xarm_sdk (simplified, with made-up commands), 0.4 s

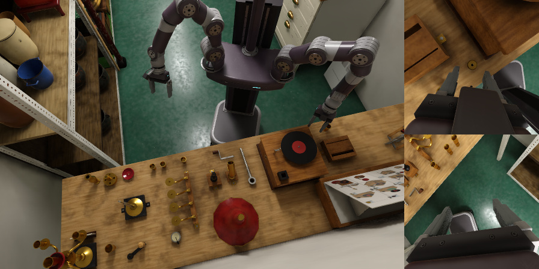R 286 -421 233, 43 5 -90, -15 -98 -13, 94. L 247 434 75, 40 -13 -91, -34 -94 -1, 56. Base. Camera 919 -3 1289, -38 -13 -92, -22 97 -5
right.set_servo_cartesian([286.4, -420.9, 232.8, -171.9, -24.5, -12.3])
right.set_gripper_position(850)
left.set_servo_cartesian([247.1, 434.0, 74.7, -179.2, -25.0, -20.4])
left.set_gripper_position(511)
base.move(0.0, 0.0, 0.0)

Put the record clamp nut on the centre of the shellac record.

right.set_servo_cartesian([286.5, -420.8, 232.8, -171.9, -24.5, -12.3])
left.set_servo_cartesian([264.7, 425.6, 31.6, -180.0, -25.2, -20.1])
base.move(0.0, -0.1, 0.0)
